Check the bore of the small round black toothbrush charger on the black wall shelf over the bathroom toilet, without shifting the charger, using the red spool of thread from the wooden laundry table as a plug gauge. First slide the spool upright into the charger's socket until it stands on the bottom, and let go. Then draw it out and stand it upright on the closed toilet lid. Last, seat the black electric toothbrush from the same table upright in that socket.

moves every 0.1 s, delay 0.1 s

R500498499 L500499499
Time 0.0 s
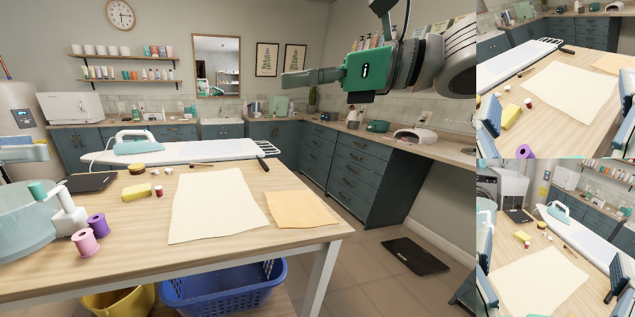C523 R527496340418509557556492582116e647524292 L419522316555515582584495445116e354506194 E480522

R500497499 L500497499
R500494499e500495501 L500494499e500496501
R500490498e500490500 L500489498e499491501
R500485498e500486500 L500485498e499486501
R500481498e500482501 L500481498e500482501
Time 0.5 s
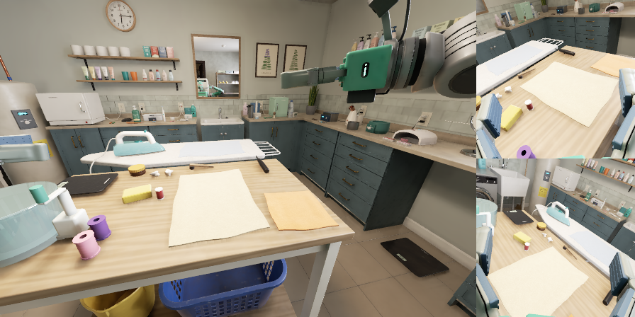C523 R527496339418509557556492582116e647525292 L419522316555515582584495445116e354507194 E480522

R500477499e499479501 L500477499e500479501
R500473499e499476501 L500473499e501476501
R500472499e499475500 L500472499e502475500
R501476498e499478500 L500476498e501478501
R501478498e500479500 L501478498e500479501
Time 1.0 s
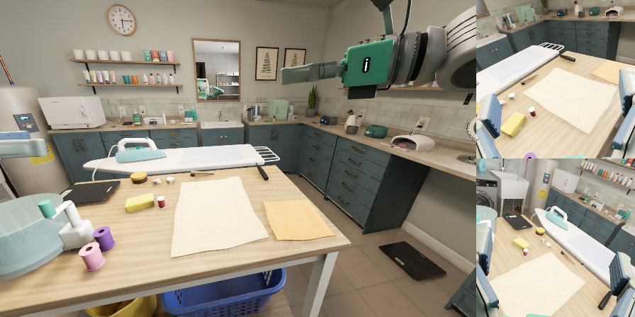C523 R527494340418509557556492582116e647524292 L419520316555515582584495445116e355506194 E480522

R500478499e500479501 L500478499e500480502
R500478499e499479501 L500479499e499481502
R500478499e500479501 L500479499e499480502
R500477498e500478501 L500477498e500479501
R500476498e499478500 L500476498e500478501
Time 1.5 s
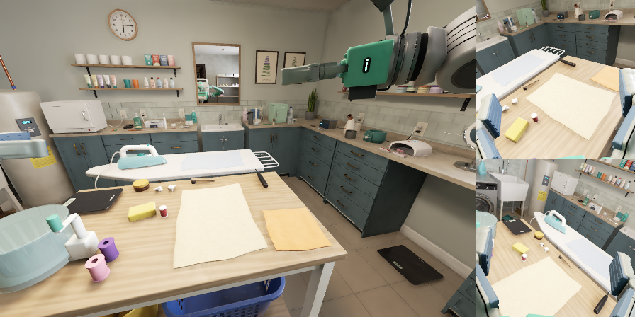C523 R527494340418509557556492582116e647525292 L419520316555515582584495445116e355506194 E480522

R500478498e500479500 L500478498e500480501
R500479499e500480501 L500479499e500481502
R500480499e500481501 L500480499e499481502
R500478499e500479500 L500478499e499480502
R500477498e500478500 L500477498e500479501
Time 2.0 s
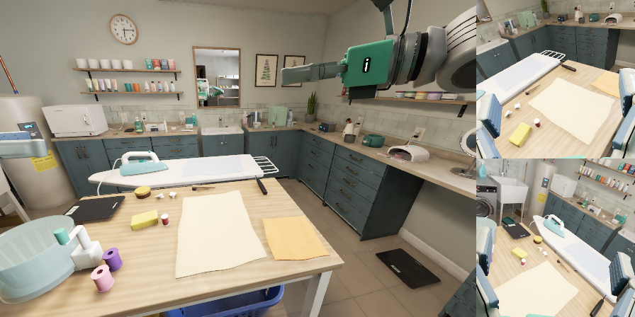C523 R527494340418509557556492582116e647525292 L419520316555515582584495445116e355506194 E480522

R500477498e499479501 L500477498e500479501
R500477498e499479501 L501477498e500479502
R500478499e500479500 L501478499e500479502
R500479499e500480500 L500479499e500480502
R501480498e500481500 L500480498e499482501
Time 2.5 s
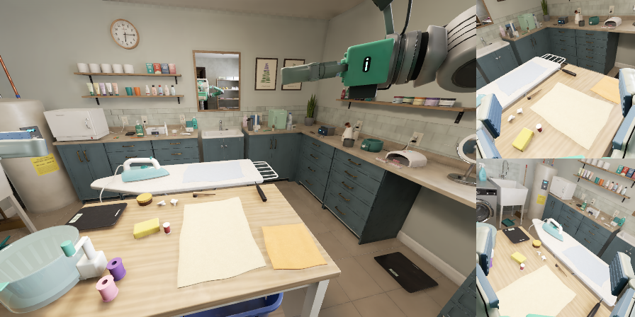C523 R527494340418509557556492582116e647524292 L420520316555515582584495445116e355506194 E480522

R500479498e500480500 L500479498e499481501
R500478498e499479501 L500478498e500480502
R500478499e499479501 L500478499e500479502
R500479499e500480501 L500479499e499480502
R500481498e500480500 L500481499e498482502
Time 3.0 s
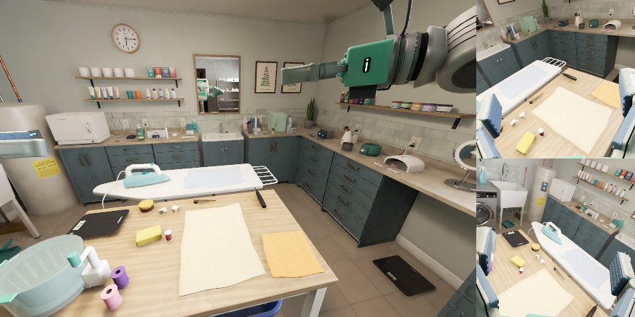C523 R527494340418509557556492582116e647524292 L420520316555515582584495445116e355506194 E480522

R500485498e501483500 L500485498e497486502
R500490498e500489500 L500490498e498491502
R500494499 Le499496502
hold
hold
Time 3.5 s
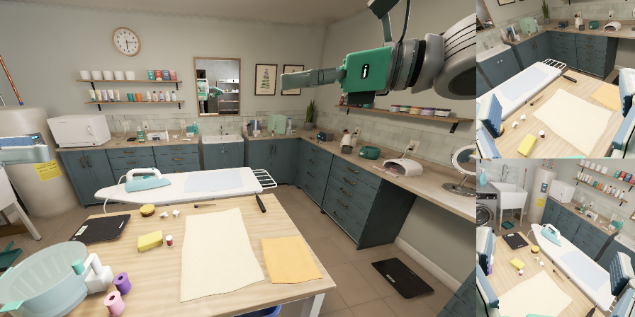C523 R527496339418509557556492582116e647524292 L420522316555515582584495445116e354506194 E480522

hold
hold
B500498500
B501489499
B503476497
R507500501 B504462495
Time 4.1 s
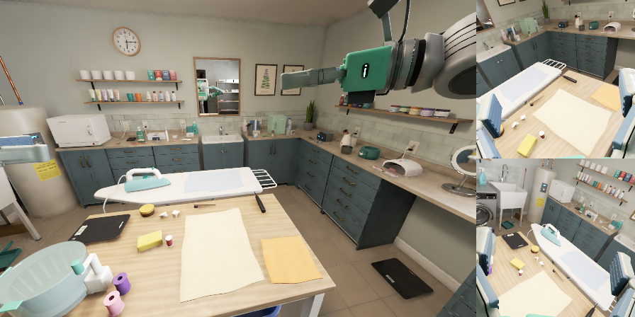C522 R527496340418510557556491582116e652524294 L420522316555515582583494445116e358506197 E480522

B505451493
B506443492
B507439492
B507440492
B506445492
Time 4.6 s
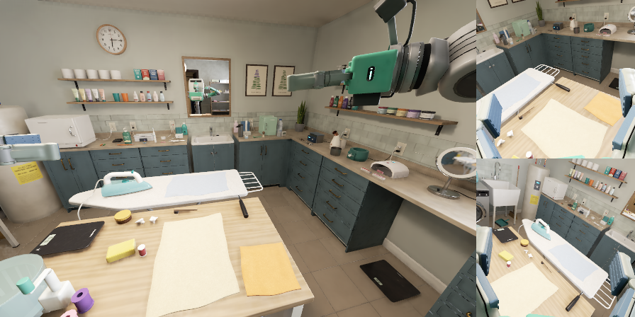C522 R530496340418509557556492582116e651527292 L422522317555515582583495445116e357504197 E480522

B505453493
B505463495
B503475497
B501488498
hold
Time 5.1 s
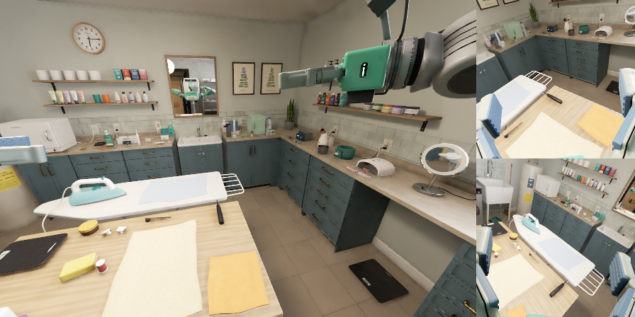C523 R526497339418509557556492582116e643523291 L418522315555516582584495445116e350507192 E480522

hold
hold
hold
hold
hold
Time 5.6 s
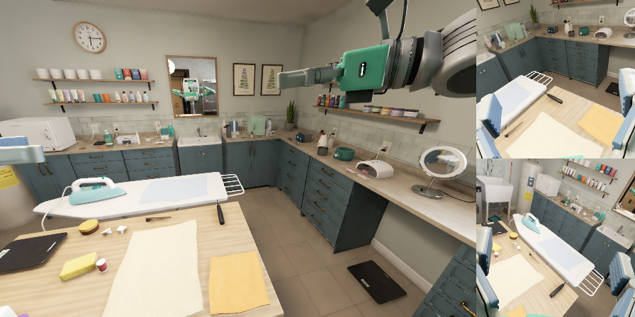C523 R526496339418510557556491582116e648523293 L418522315555515582584494445116e355507194 E480522

hold
hold
hold
L495508501499496500460 B500500500
L491519505497492499460
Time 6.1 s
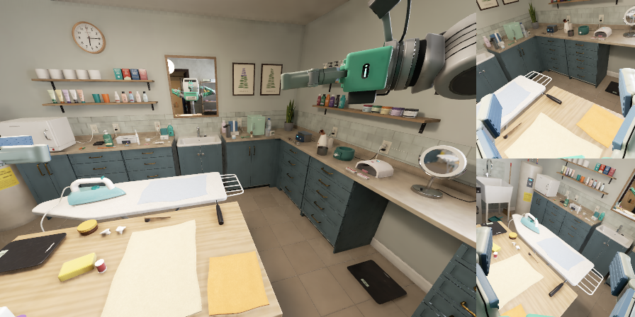C523 R527496339418509557556492582116e647524292 L420522316555515582584495445116e354506194 E480522

L489528509495488499460
R501499499 L488535512494485499500
L486539513493484499460
L486539513493483499484
L485540513493483499500
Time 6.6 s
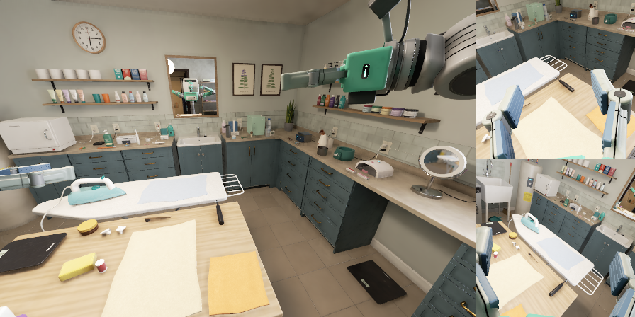C523 R527496340418509557556492582116e647524292 L414538321536522591593489466076e355505200 E480522

L485540513493483499500e506496532
L485540513493483499500e509495535
L486539513493483499500
L486539513493483499500
L486539513493483499500
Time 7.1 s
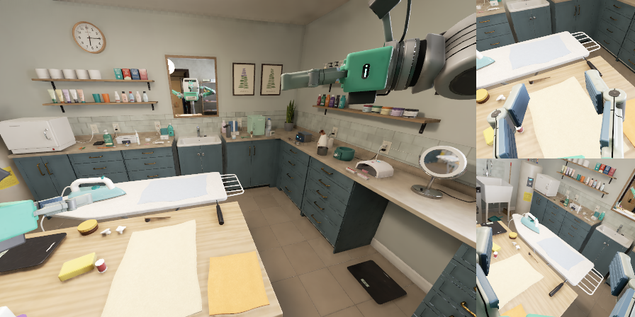C523 R527496339418510557556492582116e647524292 L406561329507534594599484499065e358503217 E480522

L485540512493483498500
L485540512493483498500
L485540512493483499500e519507543
L486539512493483499500e520509542
L486539512493483499500
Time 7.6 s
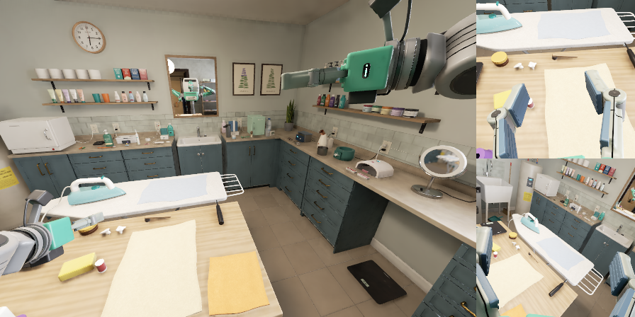C523 R527496339418509557556492582116e647524292 L397583337479546586593483531065e364507238 E480522

L485540512493483499500
R499498498 L485539512493483499500
L485540511493483499500
L485540511493483499500
L485539511493483499500
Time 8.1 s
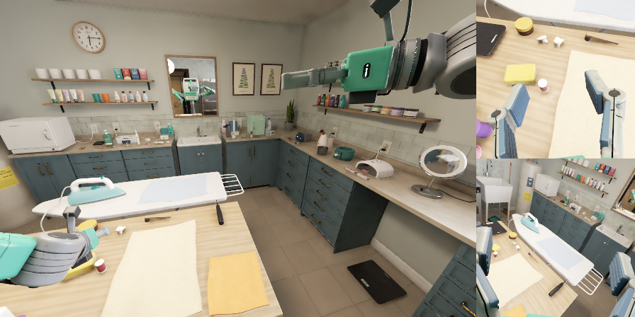C523 R527496339418509557556492582116e647524292 L389606344455558569578488561065e374517258 E480522

L486539512493483498500
L486538512493483498500
L486538511494484499500
L486536510494485499500
L489529508495488499500
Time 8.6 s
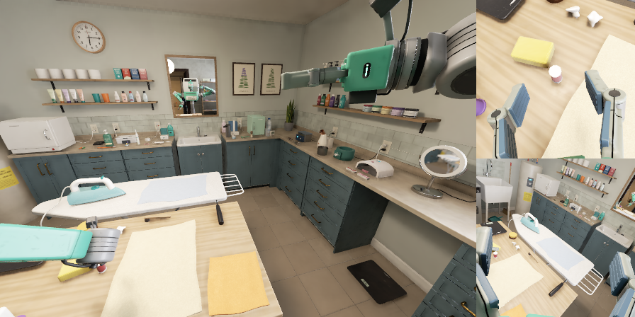C523 R527496339418509557556492582116e647524291 L382628351439566543554496584065e385535272 E480522

L492520505497491499500
L496510501
L498501499500499500500
L499497499500500500500
hold
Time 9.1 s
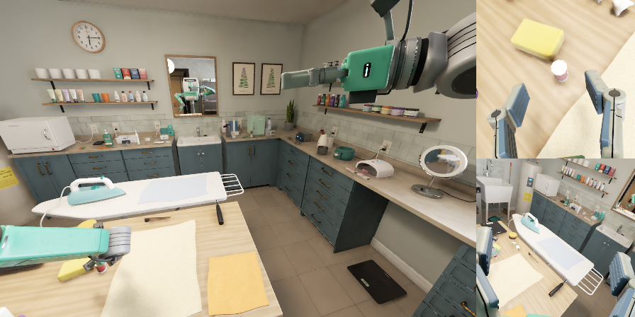C523 R527496339418509557556492582116e647524291 L378638354434569530542500591065e390545276 E480522

hold
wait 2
L499498498
L498497497
hold
hold
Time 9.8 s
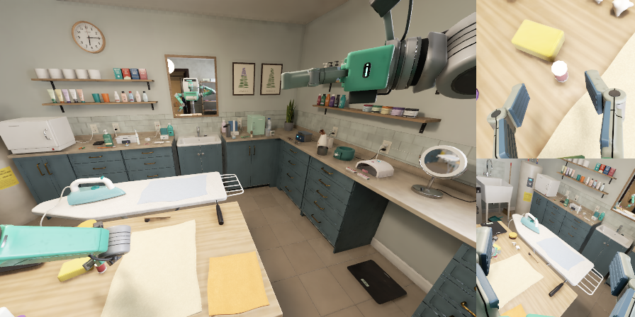C523 R527496339418509557556492582116e647524291 L378638354435569530542500591065e390545276 E480522

hold
L495508503500498500493
L489518507500496500500
L486524509500494500500
L484523509500494500500
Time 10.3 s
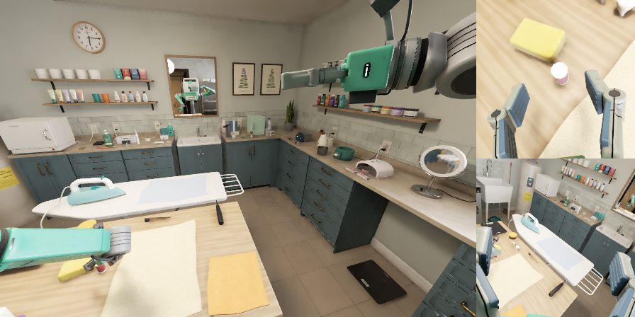C523 R527496339418509557556492582116e647524291 L376642356434569528539500592064e392550277 E480522

L486520507
L488517504
L489515502
L490512502
L494506501
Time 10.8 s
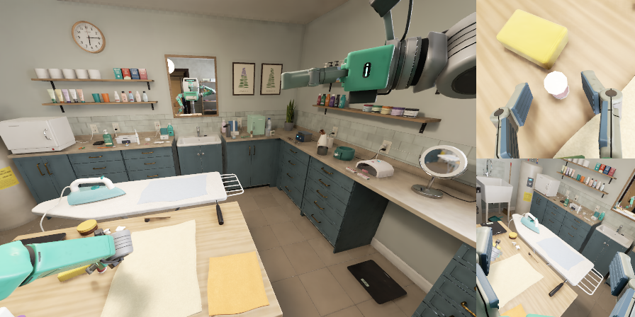C523 R527496339418509557556492582116e647524291 L368653360432570524534501594058e397564278 E480522

L498501499
hold
hold
hold
hold
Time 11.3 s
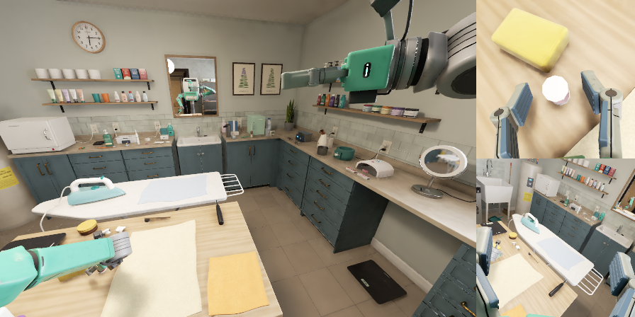C523 R527496339418509557556492582116e647524291 L367655360432569524534500594058e398567278 E480522

L500498498500500500460
L500498498500500500460
L499498498500500500460
hold
L500499498501500500460
L500499498501500500472
hold
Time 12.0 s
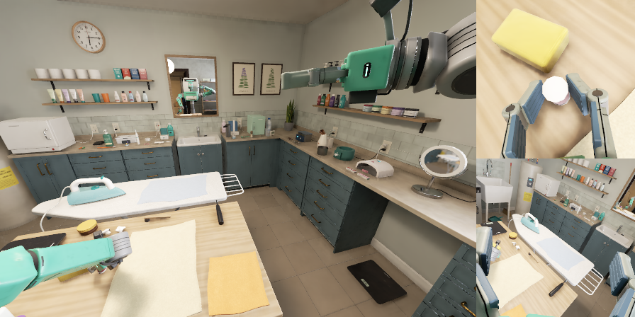C523 R527496339418509557556492582116e647524291 L367655360432569525534500594026e398567278 E480522

hold
L501492498
L502481497
L503470496
L506464494500499499500
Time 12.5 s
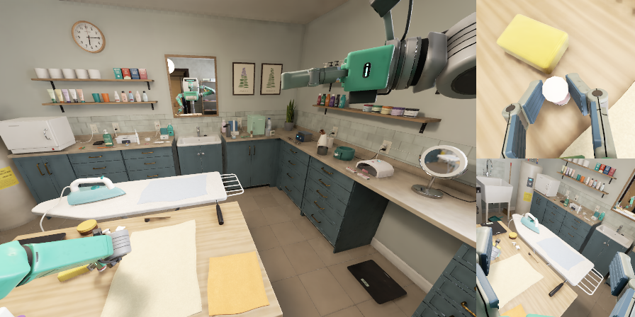C523 R527496339418509557556492582116e647524291 L368650360432569525535500594026e397563278 E480522

L508466490500502499500
L509474485499507500500
L511484479499512500500e483469490
L513491475500516500500e482472488
L514495471500517500500
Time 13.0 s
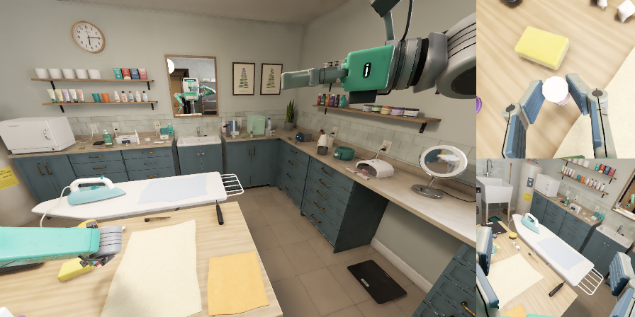C523 R527496339418509557556492582116e647524291 L373637353436569533547500589026e387545275 E480522

L514497470499517500500
L514497470499518500500
L515497471500518499500
L515497470500518499500
L516497470500518500500
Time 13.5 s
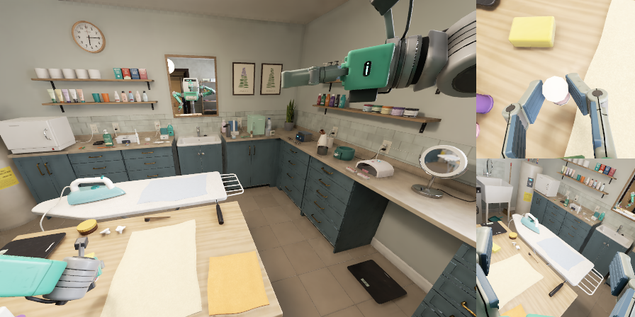C523 R527496339418509557556492582116e647524291 L382635338451570552573500568026e377533266 E480522

L515497470500517500500
L515497471500517500500
L515497471499518500500
L515498470499518500500e485495482
L515497470500518499500e487496482
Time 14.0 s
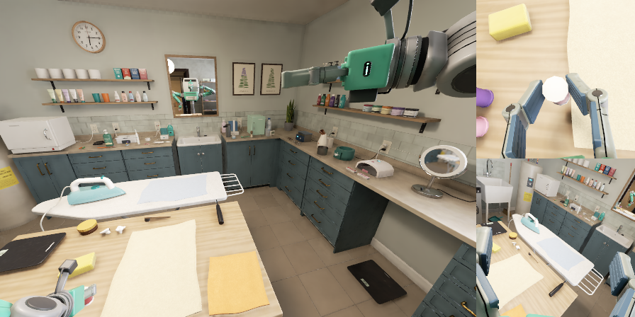C523 R527496339418509557556492582116e647524292 L391634322471570565591501541026e367529255 E480522

L516497470500518499500e485497480
L515498471500517500500e484498479
L515497471500517500500e486499479
L515498470500518500500e487498479
L515497470500518499500e487499477
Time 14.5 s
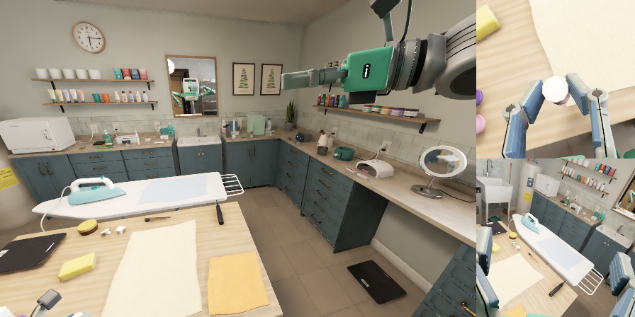C523 R527496339418509557556492582116e647524292 L400634307493570571600500509026e359528244 E480522

L515497470500518499500
L516497469500518500500
L516497470500518500500
L516497470499518500500
L515497470499517500500
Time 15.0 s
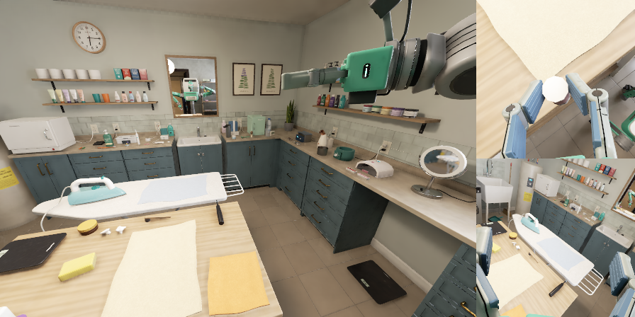C523 R527496339418509557556492582116e647524292 L409633291518570569597500475026e353528231 E480522

L515497470500517499500
L516497470500518499500
L516497470500518500500e496497485
L515497471499517500500
L514497472499517500500
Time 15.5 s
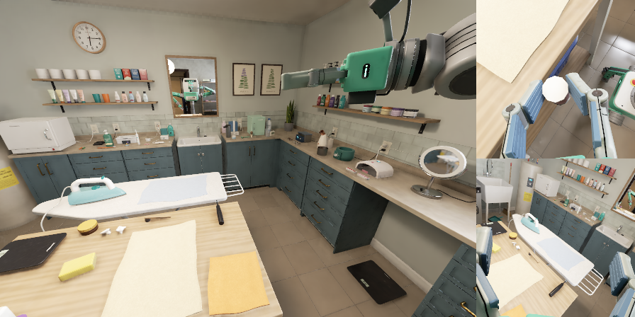C523 R527496339418509557556492582116e648525292 L418632275539570559583500445026e349528220 E480522

L512497477500514500500
L509498482500510500500
L506498489500506500500
hold
L500499498
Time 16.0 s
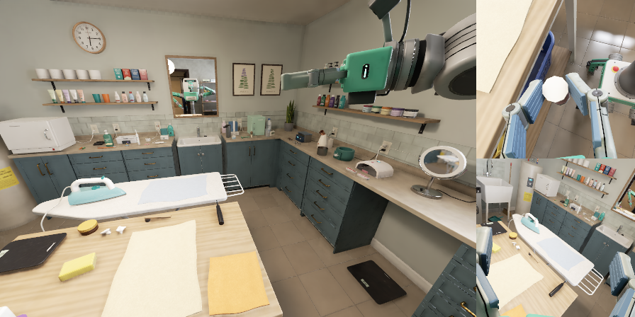C523 R527496340418509557556492582116e647524292 L423631266550571550571500430026e348527214 E480522

hold
L500499499
hold
hold
L501499500
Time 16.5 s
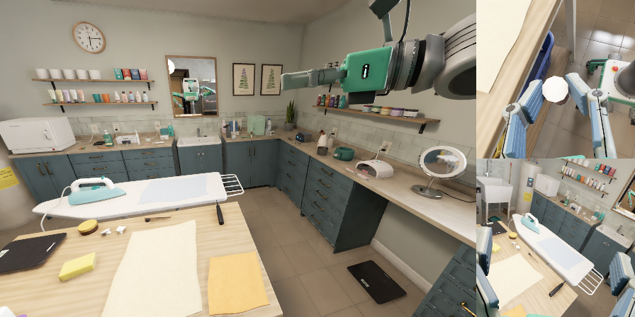C523 R527496340418509557556492582116e647524292 L423631266550571550571500430026e348527214 E480522

hold
L501499499
hold
hold
hold
B500500506
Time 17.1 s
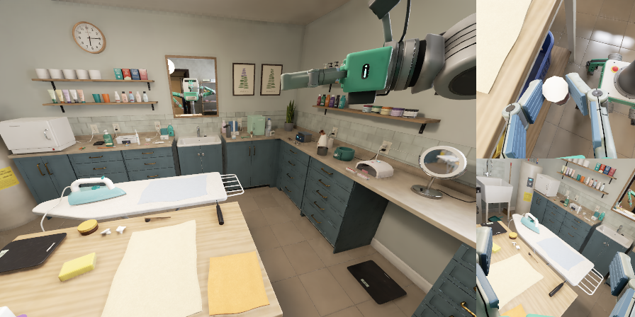C523 R527496340418509557556492582116e647524292 L423631266550571550571500430026e348527215 E480522

B500500515
B500500526
B501500537
B501500547
B500501555
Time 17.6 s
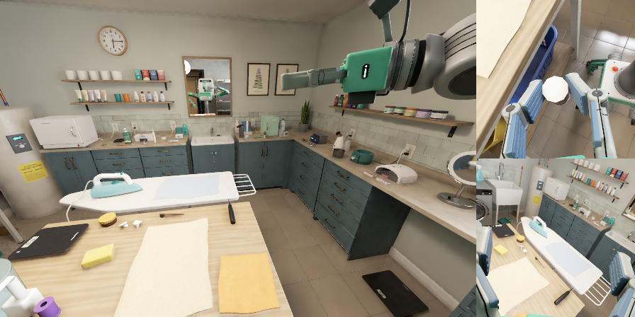C523 R527496340418509557556492582116e648524289 L423631266549571550571500430026e348527218 E480522

B500501563
B501500569
B501500574
B501501578
B501501579
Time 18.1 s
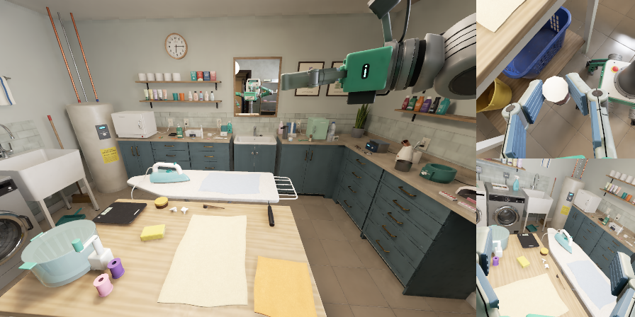C523 R527496340418510557556492582116e649524288 L423631266550571550571500430026e348527219 E480522

B501500579
B501500577
B501500575
B500501570
B500501564
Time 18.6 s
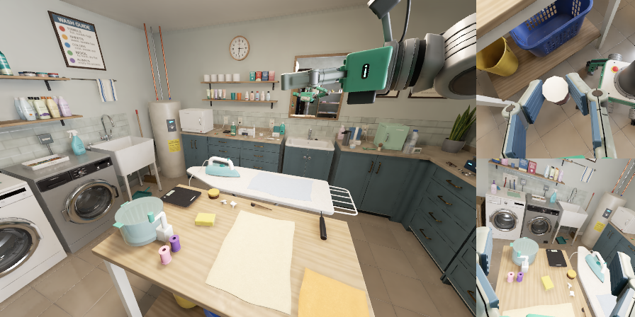C523 R527496340418510557556492582116e649524288 L423631266550571550571500430026e348528219 E480522

B501500556
B501500547
B500500538
B500500527
B500500516
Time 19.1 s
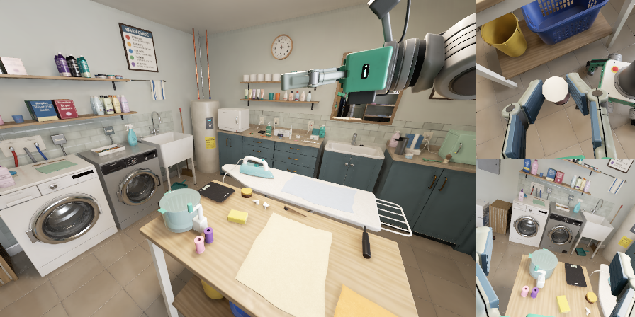C523 R527496340418510557556492582116e648524290 L423631266550571550571500430026e348527216 E480522

hold
hold
R508507501498503499460 B500500500
R517517503495506499460
R525524505492508498460
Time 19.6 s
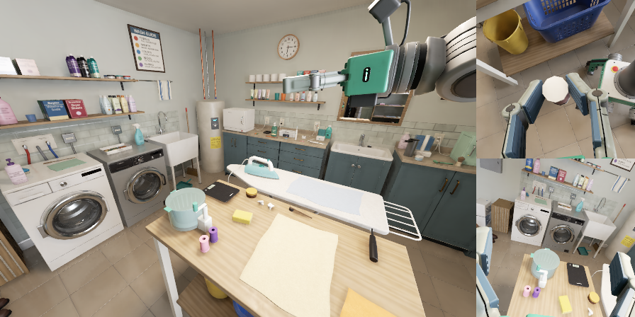C523 R529499340420512559559493581116e648525292 L423631266550571550571500430026e348527215 E480522

R530530507490510498460
R532534508489511498476
R533536509489511498500
R533536510489512498500
R533537510489512498500
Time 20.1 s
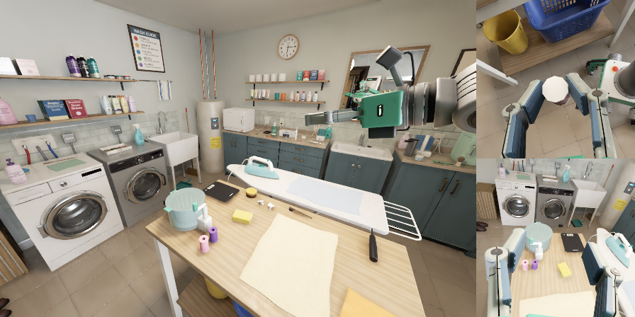C523 R546517345433526569573505568065e653540286 L423631266550571550571500430026e348527215 E480522

R534538510488511498500
R533538510488511499500
R533538511488511500500
R533538511488510500500
R533539511488510500500
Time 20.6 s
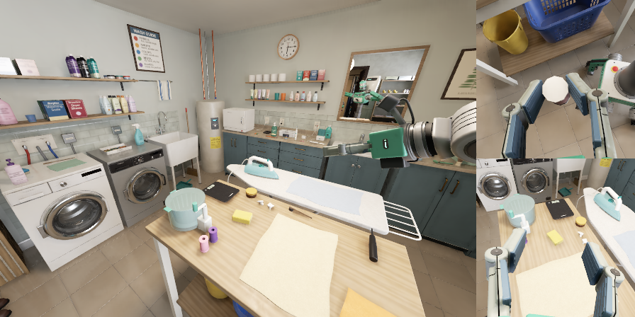C523 R564538352448543574585517550065e656556278 L423631266550571550571500430026e348527215 E480522

R532539512489510501500
R532540512488509502500
R531540512488509502500
R531539513488509502500
R531539513488508502500
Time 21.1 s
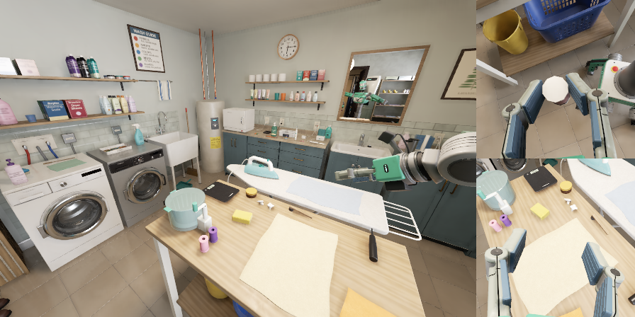C523 R581561360459558571591529529065e657567269 L423631266550571550571500430026e348527215 E480522

R531540512488508502500
R531540512489508501500
R530539512489507501500
R530539512488507501500
R530539512488508500500
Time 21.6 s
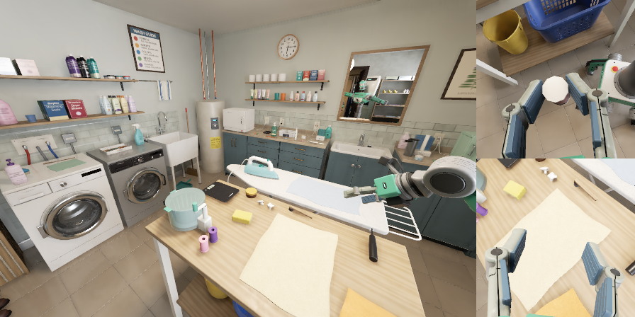C523 R598584367466571561593536510065e658570264 L423631266550571550571500430026e348527215 E480522

R529538512488508499500
R529537511489508499500e500493509
R529537510489508499500e499492512
R528535509489508498500e499487516
R528534508489508496500e499483518
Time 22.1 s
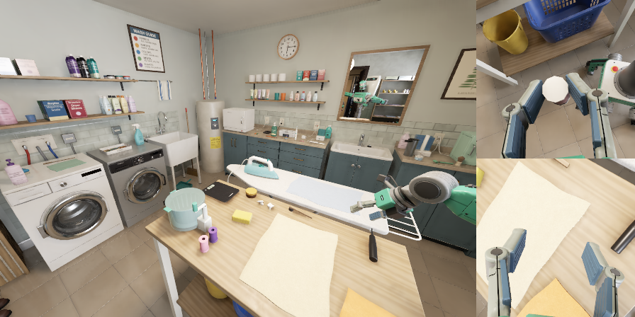C523 R614606374474584548593535488065e658566268 L423631266549571550571500430026e348528215 E480522

R527534508489508495500
R527532508490508495500
R527532507490509494500
R527531506490510494500
R527530505491510493500
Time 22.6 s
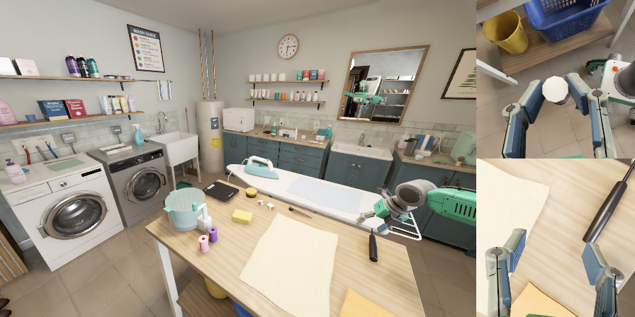C523 R629625380489594533592522467065e656555280 L423631266549571550571500430026e348527214 E480522

R527529505491510492500
R526528504491510492500
R523525504492510493500
R519520503494508494500
R513514502496506496500
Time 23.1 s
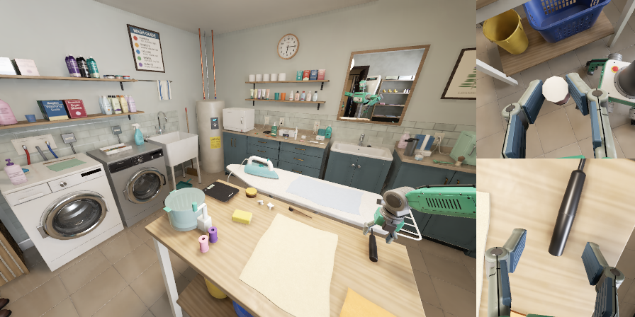C523 R643641383506598517586504448065e645543299 L423631266549571550571500430026e348527214 E480522

R507506499
R502500498500501499500
hold
hold
hold
